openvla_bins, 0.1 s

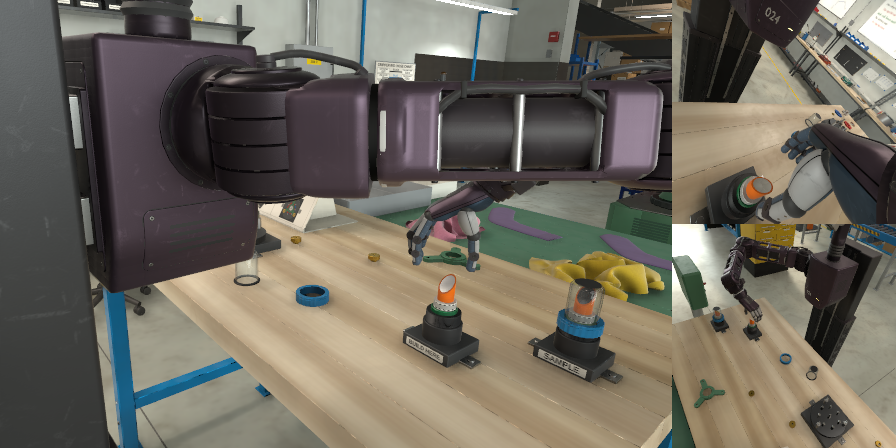R 155 52 689, -4 97 24, -95 -11 29, 63, tips 13 2 105, 18 77 105, 3 77 105, -11 77 103, -23 77 91. Base. Camera 380, 4 -96 -29

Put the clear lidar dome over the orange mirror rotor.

115 124 137 142 147 136 201 128 128 128 128 128 128 128 128 128 128 128 128 128 128 128 128 128 128
